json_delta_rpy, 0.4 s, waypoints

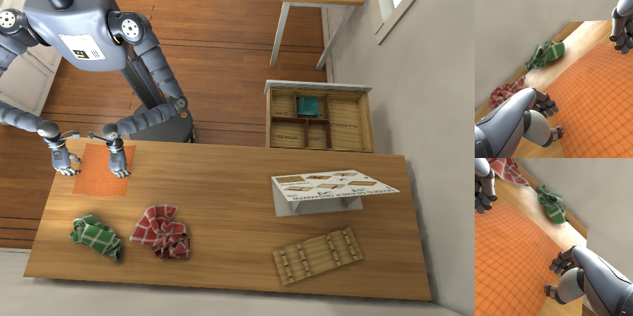R 542 -143 177, 3 0 -100, 100 3 3, 28, tips 14 25 125, 21 68 126, 4 68 126, -12 68 121, -27 70 110. L 553 74 175, 2 0 -100, -99 15 -2, 28, tips 15 -25 124, 21 -68 125, 4 -69 125, -13 -69 122, -28 -70 109. Base. Camera 839 608 1202, -30 2 -95, 2 100 1

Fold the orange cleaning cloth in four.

{"right": {"position": {"x": 0.9, "y": 0.6, "z": -15.6}, "rotation": {"roll": 0.1, "pitch": -0.1, "yaw": 0.0}, "thumb": {"thumb_x": 0.2, "thumb_y": 0.0, "thumb_z": 0.0}, "index": {"index_x": 0.0, "index_y": 0.1, "index_z": 0.0}, "middle": {"middle_x": 0.0, "middle_y": 0.1, "middle_z": 0.0}, "ring": {"ring_x": 0.0, "ring_y": 0.1, "ring_z": 0.0}, "little": {"little_x": -0.1, "little_y": 0.2, "little_z": 0.0}}, "left": {"position": {"x": 0.4, "y": 0.6, "z": -15.6}, "rotation": {"roll": 0.0, "pitch": -0.1, "yaw": 0.0}, "grip": 0.30, "thumb": {"thumb_x": 0.1, "thumb_y": 0.2, "thumb_z": 0.0}, "index": {"index_x": 0.0, "index_y": -0.1, "index_z": 0.0}, "middle": {"middle_x": 0.0, "middle_y": -0.1, "middle_z": 0.0}, "ring": {"ring_x": 0.0, "ring_y": -0.1, "ring_z": 0.0}, "little": {"little_x": 0.0, "little_y": -0.2, "little_z": 0.0}}}
